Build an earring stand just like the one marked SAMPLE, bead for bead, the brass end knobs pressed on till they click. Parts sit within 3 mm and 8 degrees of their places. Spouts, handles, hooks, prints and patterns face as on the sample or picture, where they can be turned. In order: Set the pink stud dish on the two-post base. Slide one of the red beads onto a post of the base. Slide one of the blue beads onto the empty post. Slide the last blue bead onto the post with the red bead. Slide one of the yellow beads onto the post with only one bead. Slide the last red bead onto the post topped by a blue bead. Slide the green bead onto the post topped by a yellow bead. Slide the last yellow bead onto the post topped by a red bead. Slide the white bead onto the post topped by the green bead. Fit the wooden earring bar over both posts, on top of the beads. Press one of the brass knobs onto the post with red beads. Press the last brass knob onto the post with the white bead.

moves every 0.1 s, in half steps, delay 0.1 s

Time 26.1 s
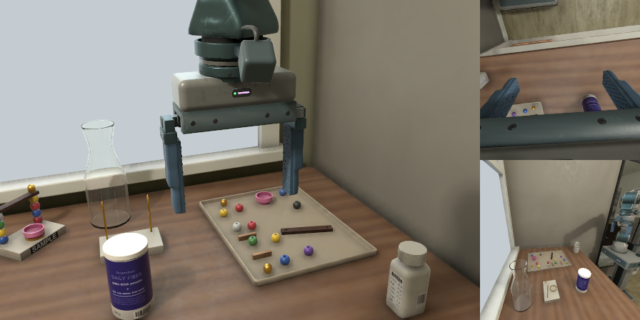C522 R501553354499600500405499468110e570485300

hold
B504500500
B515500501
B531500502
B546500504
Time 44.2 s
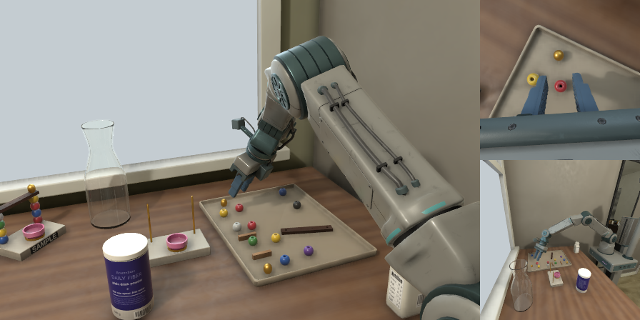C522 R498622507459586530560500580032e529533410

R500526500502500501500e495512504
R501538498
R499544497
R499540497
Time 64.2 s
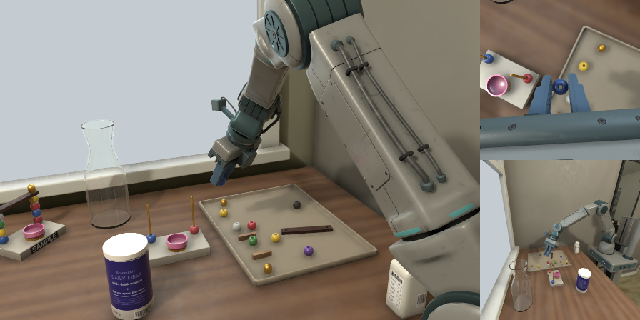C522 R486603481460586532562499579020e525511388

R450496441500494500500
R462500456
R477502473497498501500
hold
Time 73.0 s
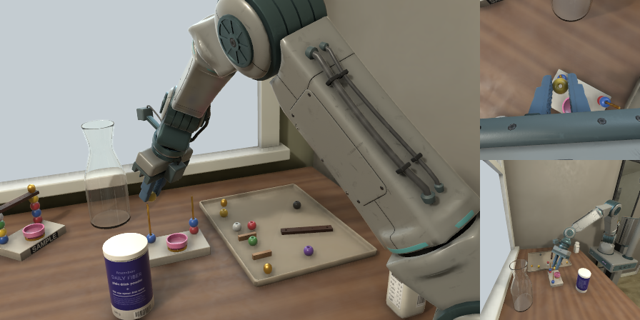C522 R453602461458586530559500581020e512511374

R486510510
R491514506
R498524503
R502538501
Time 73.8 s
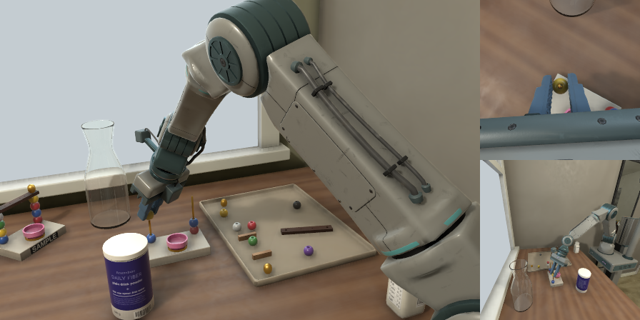C522 R450616464458586530559500581020e509517380

R500544500
R500520500
R501508498
hold
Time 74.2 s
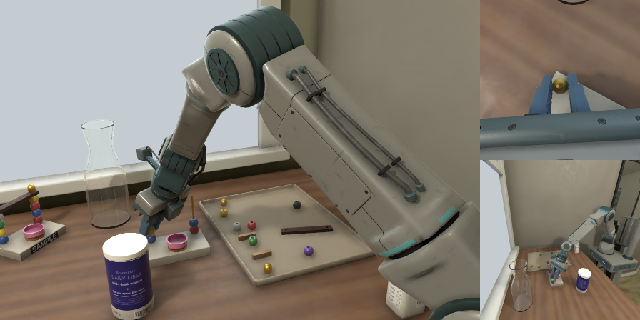C522 R450624464458586530559500581020e508521384

hold
R500498500500500500511
R500494500
R500476500
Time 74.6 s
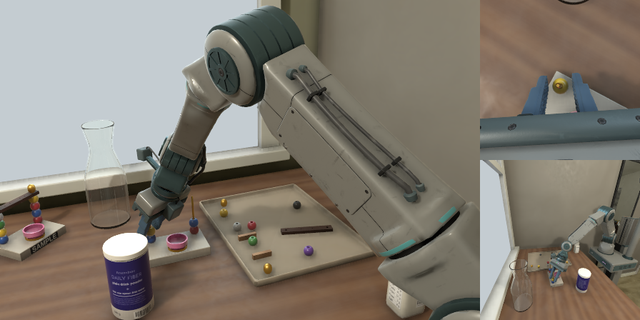C522 R450624464458586531559500581031e508521384

R502456501
R502428501
R503412502
R521416509500496500500
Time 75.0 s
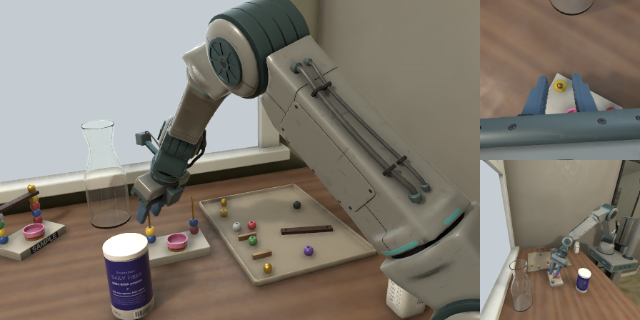C522 R450613464458585531559500581031e509518380

R541434515500490500500e530472494
R572462526498486499500
R588484530498480499500
R603496537500478500500
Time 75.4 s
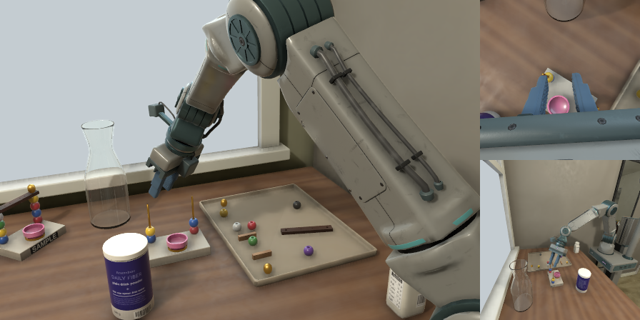C522 R460601467457586527553500585031e515512378

R606502536499476502500
R605512533499478502500
R602528534498478499500
R594550531498480499500
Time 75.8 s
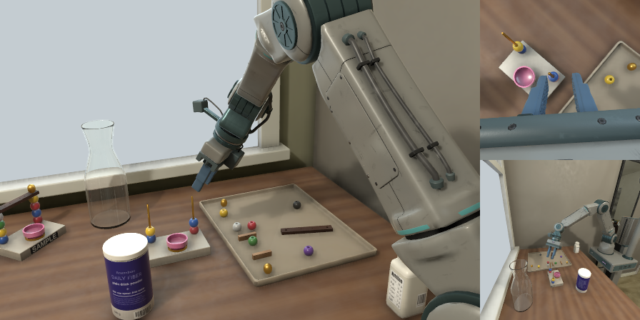C522 R482603475452585520538500592031e528510387

R586564530500480500500
R579568526500482500500
R571562523500484500500
R554548516500488500500
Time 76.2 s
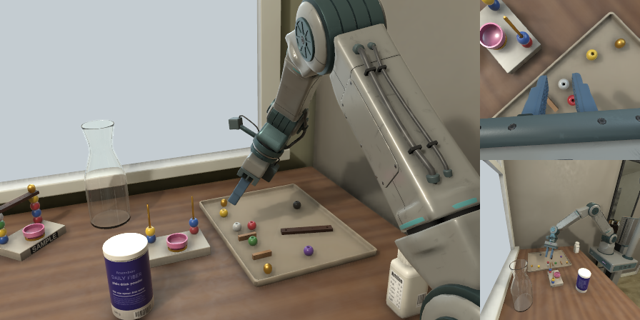C522 R499615481450586513525500597031e536515399

R537534513500492500500
R519518508
hold
R500500500
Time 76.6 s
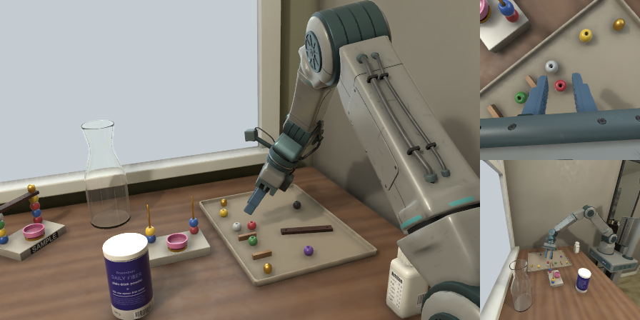C522 R505621483450586511520500598031e540520405

hold
hold
hold
R500512500
R500528500
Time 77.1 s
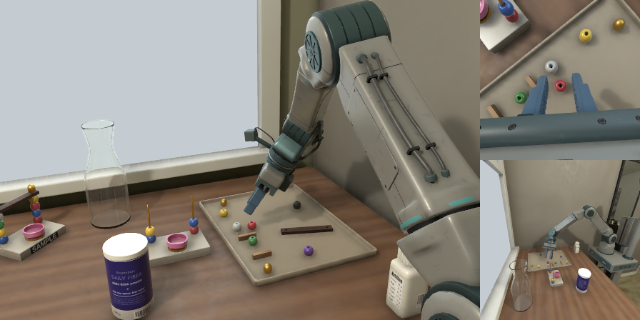C522 R505621483450586511521500598031e540520405

R498542499
R499544497
R499538497e491520513
R499530497
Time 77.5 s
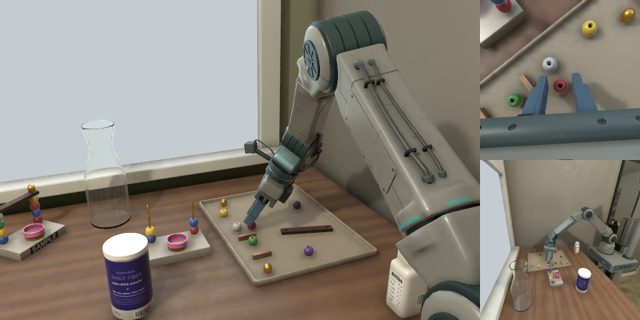C522 R505629483450586511521500598031e540524408

R498516499
hold
hold
hold
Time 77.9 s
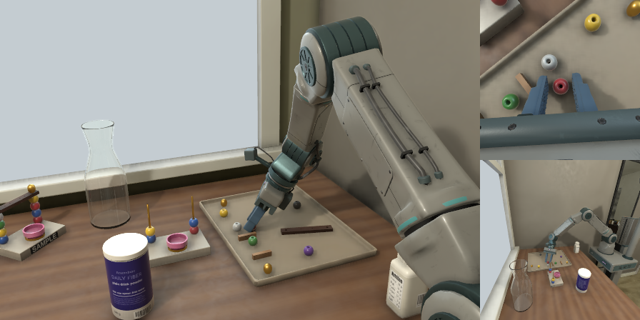C522 R505632483450586511521500598031e539526409

R500500500498500499486
hold
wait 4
R500498500
R500482500
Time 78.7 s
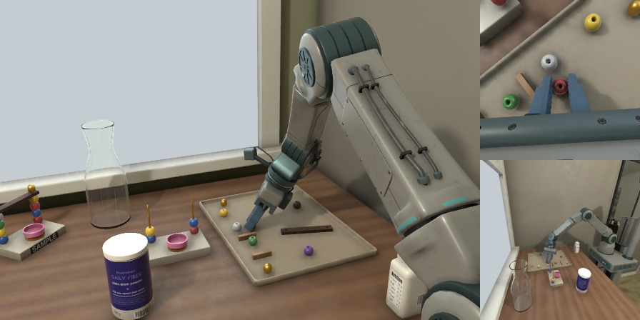C522 R505632483450586510521500598019e538526409

R500462500
R500438500
R497422501
R488412497502506501500
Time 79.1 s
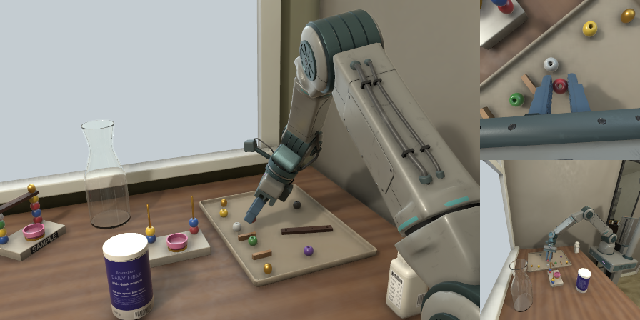C522 R505627483450586510521500598019e539522407

R475414491500510500500
R454428479500518500500
R437446472500526500500
R422460465500534500500
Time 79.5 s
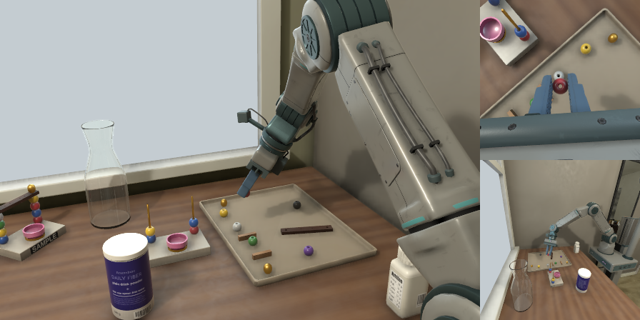C522 R500609481451586514527500596019e537514398

R419468463500534500500
R422480465500532500500
R433488470500528500500
R449496479500522500500
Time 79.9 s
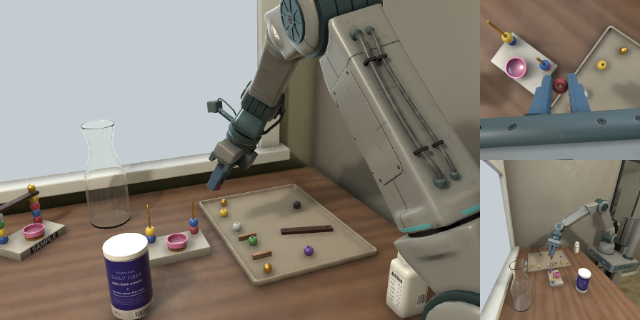C522 R484602474455586525549501587019e529507386

R465500484500516500500
R483502493
hold
R500500500
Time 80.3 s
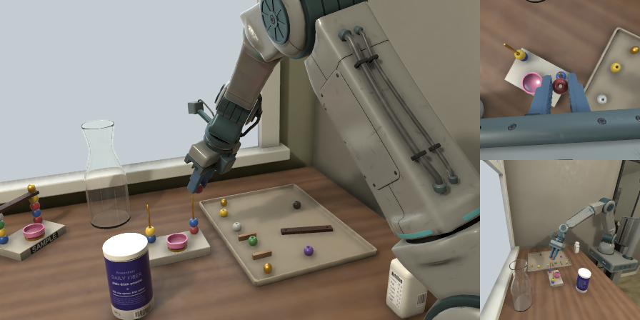C522 R476602470458586530559501581019e524507380

hold
R498500499
R494504506
R486508510503500499500
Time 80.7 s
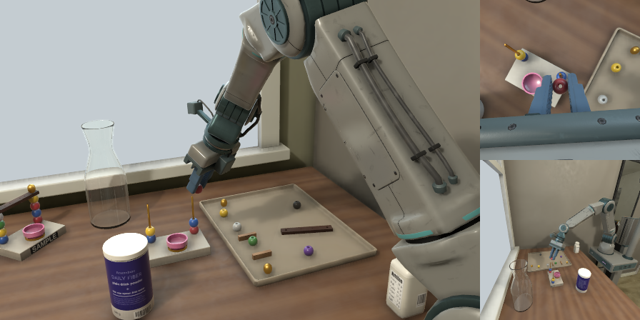C522 R476602470458586530559501581019e524507380

R482510512
R483510511
R490514508500502500500
R498520503
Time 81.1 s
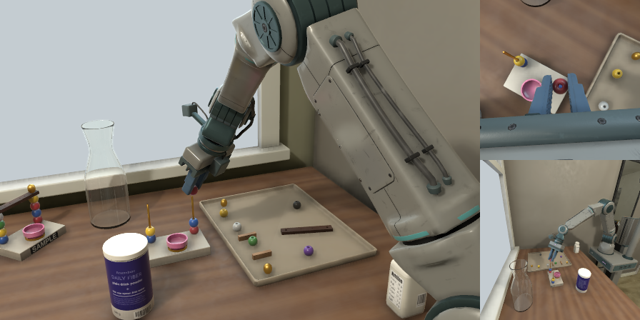C522 R473604472458586531559500581019e522509382

R500528500
R502534501
R500548500
R500554500
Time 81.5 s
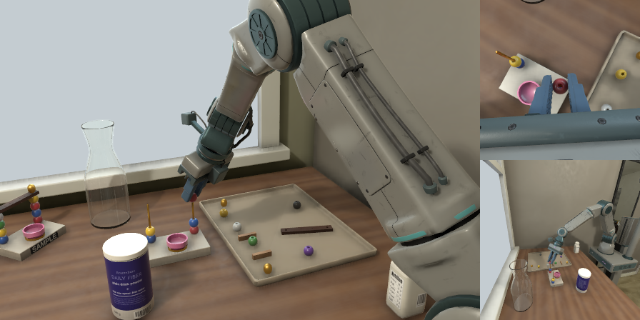C522 R473608472459586531559500580019e521511384

R501548498
R501532498
R501516498
R500506500
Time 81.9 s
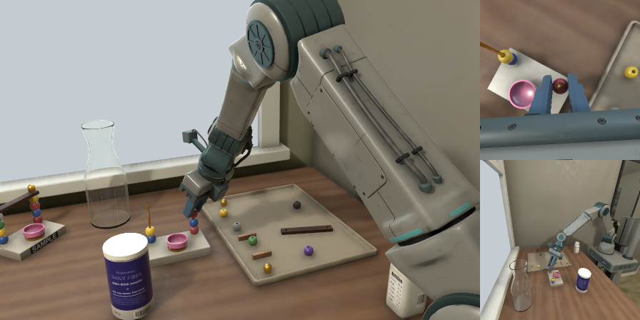C522 R473618473459586531560500580019e520515388

hold
hold
R500498500500500500511
R500494500
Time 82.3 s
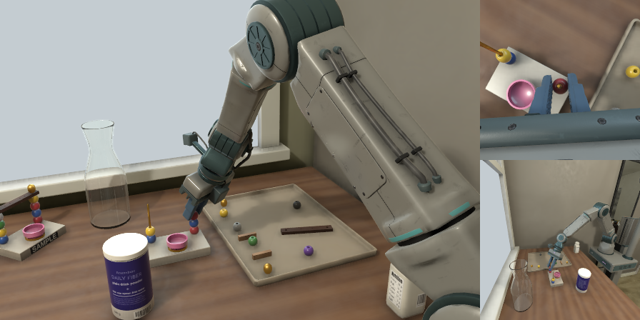C522 R473619473459586531560500580019e520515389

R500476500
R500456500
R500434500500498500500
R503426499500494500500
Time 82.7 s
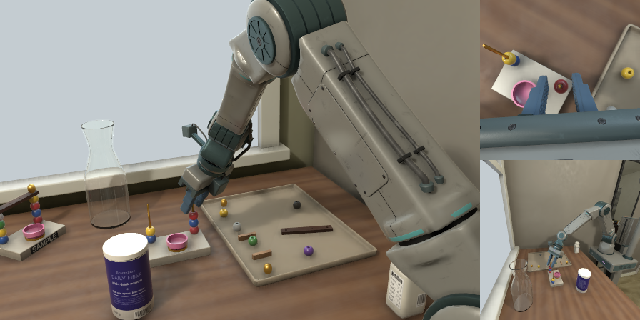C522 R473613472459586531560500580030e520513387

R506434499500488500500
R509456497500482500500
R513478499500472500500
R517492497500466500500
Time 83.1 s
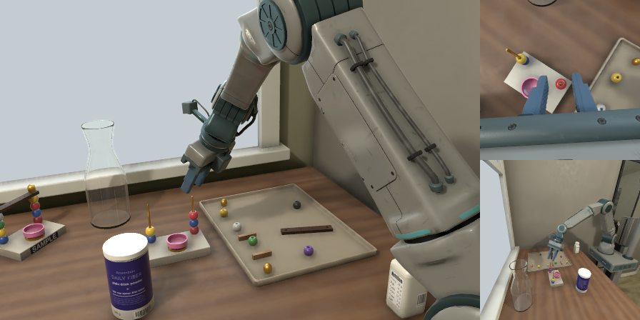C522 R474602472456586527551500586030e523509383

R518498495500462500500
R519500493498460499500
R519500493497458501500
R519502493499460502500
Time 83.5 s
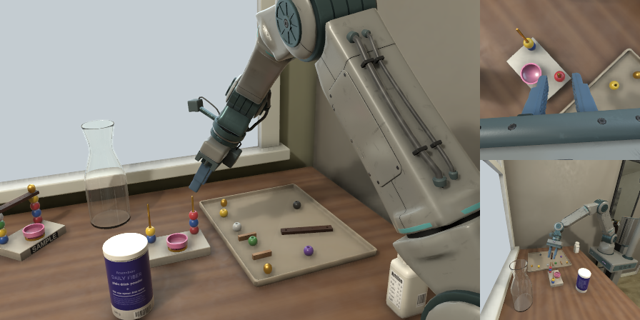C522 R478601471451586514526499597030e529509388

R521500494499460502500e512514525
R522500493500460500500
R521502494500460500500
R521508494500460500500
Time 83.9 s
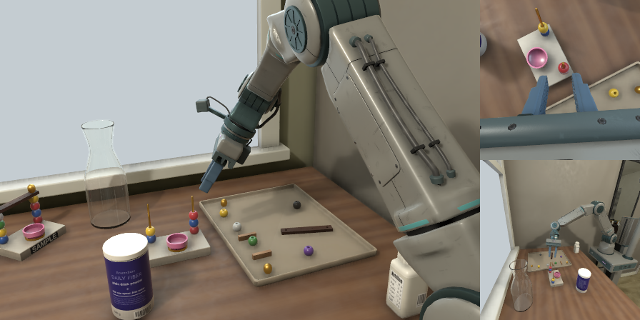C522 R481601470448586501501500600030e532512393

R519512493498460499500
R517516492498460499500
R520518492500460500500
R522518493499460502500
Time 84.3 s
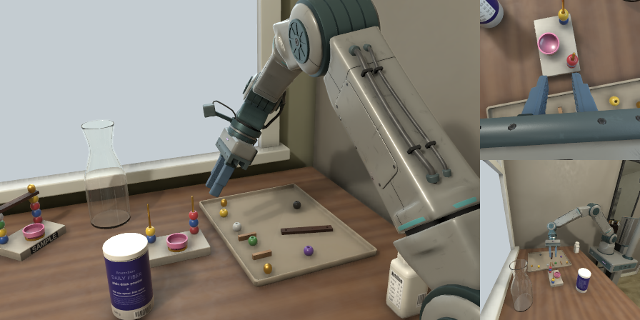C522 R486604468451586485470500595030e534516399

R522518493499460502500
R521518494498460499500
R519518493498460499500
R522518493500460500500
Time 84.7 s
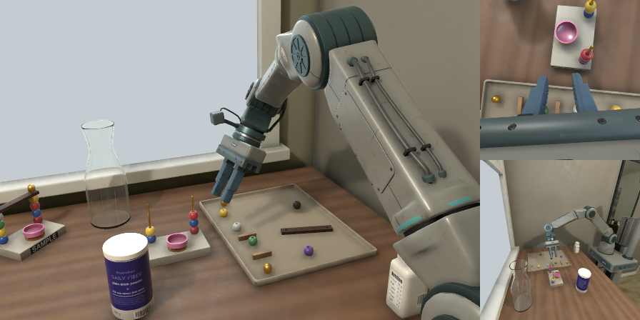C522 R490607467457586471444500583030e535522405

R522518493500460500500
R523518494500460500500
R521520494500460500500
R522518495500460500500
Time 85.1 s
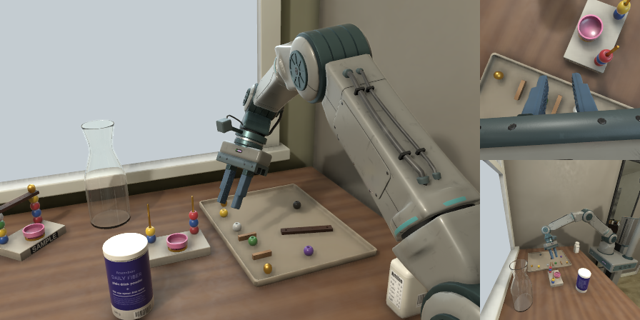C522 R495611466467586461423500564030e535528409

R522518495498460499500
R522518495498460499500
R522518495500460500500
R523518494500460500500
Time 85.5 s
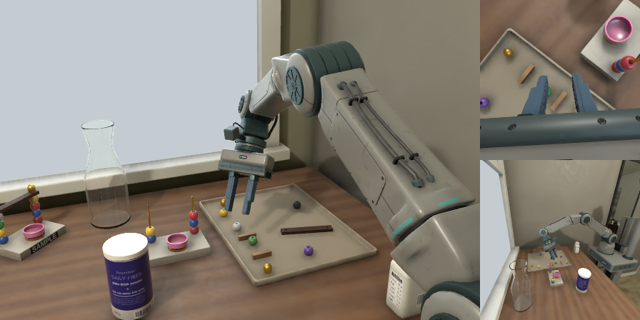C522 R499615465480586453408500540030e535534413

R525518495500460500500
R524518497498460499500
R521516497500462500500
R518516498500464500500
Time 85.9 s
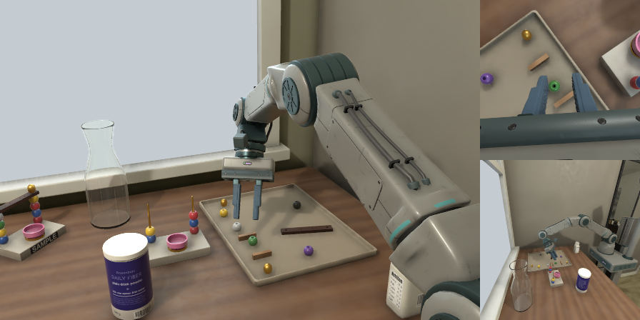C522 R504619464494586449401500513030e533538415

R516512498500472500500
R510508499498482499500
R506502499500492500500
R503502499
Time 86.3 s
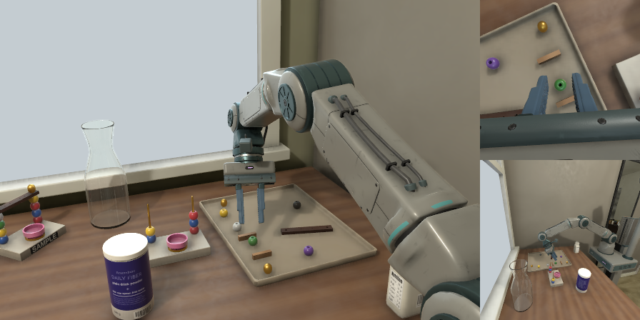C522 R507621464503586448400500495030e532541416

hold
R500500500500500500500
R500502500
R500514500
R501528498
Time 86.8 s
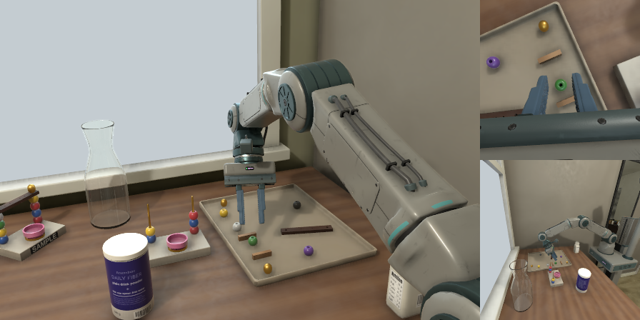C522 R507621464503586449400500495030e532541416

R501540498
R501544498
R503540499
R503532499
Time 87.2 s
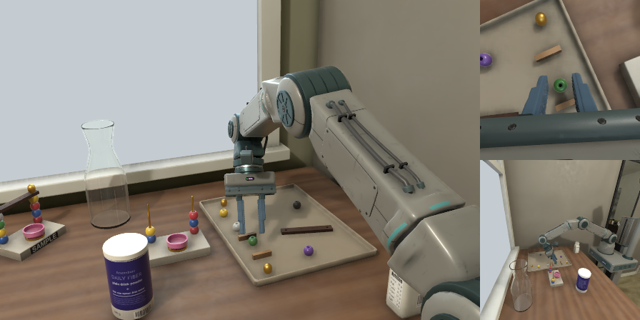C522 R507628464503586449400500495030e531544417

R500518500
R500506500
hold
hold
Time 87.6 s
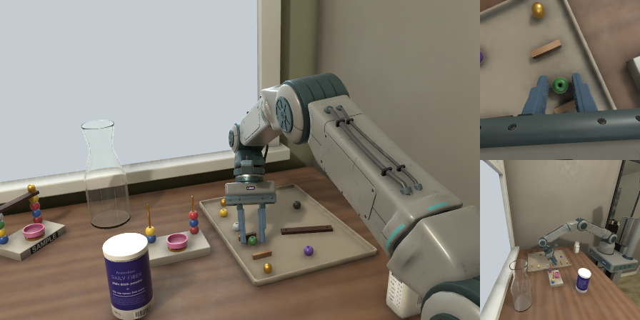C522 R507633464503586449400500495030e531546418

R500498500500500500486
hold
hold
R500500500
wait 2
R500490500
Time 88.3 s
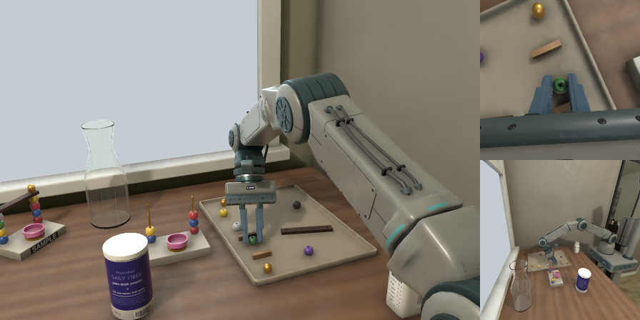C522 R507632464503586449400500495020e531546418

R500470500
R500444500
R500420500
R497412501500502500500
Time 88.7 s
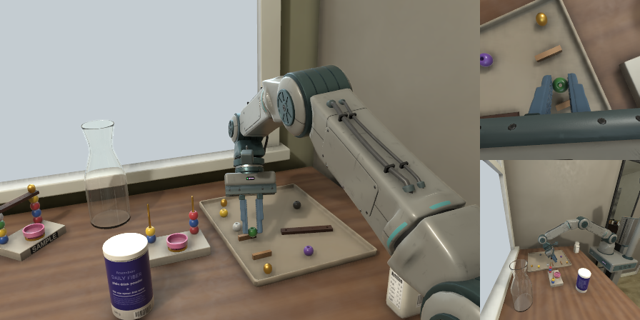C522 R507625464503586449400500495020e532543417

R493416500498508499500
R487434498497516501500
R479456498499524502500
R473474497500530500500
